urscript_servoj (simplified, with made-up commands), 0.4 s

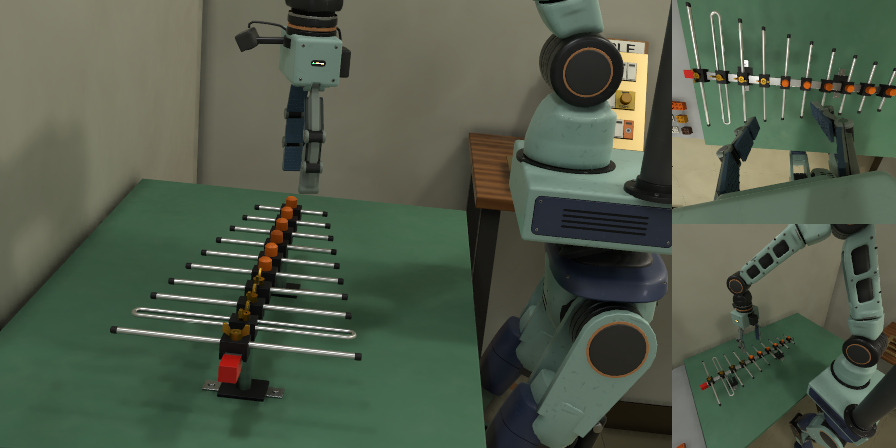R joints -5 21 33 109 -14 54 24, 410 237 261, 1 0 -100, 34 -94 0, 90. Torso joints 398. Base. Camera 275 1578 658, 6 -94 -33, -99 -9 8
servoj([-0.0822, 0.3642, 0.5732, 1.8983, -0.2482, 0.9363, 0.4275])
rq_move(88)
set_torso([0.398])
set_base([0.000, 0.000, 0.0000])

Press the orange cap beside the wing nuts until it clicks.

servoj([-0.0824, 0.3630, 0.5745, 1.8930, -0.2438, 0.9489, 0.4255])
set_base([0.000, 0.000, 0.0001])
